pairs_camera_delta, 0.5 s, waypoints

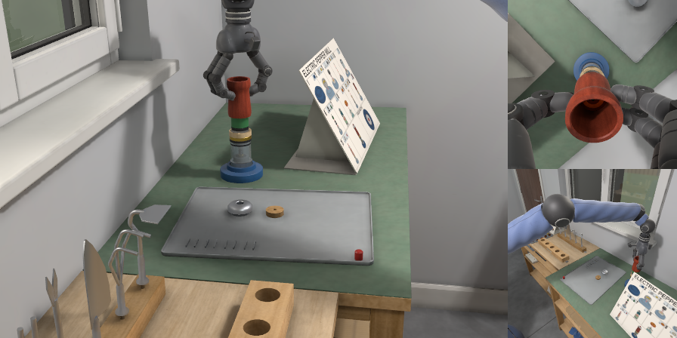R -35 -180 1618, 1 93 36, -88 18 -43, 42, tips 0 -33 159, 15 31 160, -15 32 161. Base. Camera 647, -3 -93 -37

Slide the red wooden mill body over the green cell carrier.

position x=+1 y=+30 z=+12 rotation rx=+0.8 ry=+0.7 rz=-0.7 grip=-14 thumb thumb_x=+0 thumb_y=+19 thumb_z=-8 index index_x=+0 index_y=-17 index_z=-8 middle middle_x=+0 middle_y=-18 middle_z=-8 | base forward=+0 left=+0 turn_left=+0.0
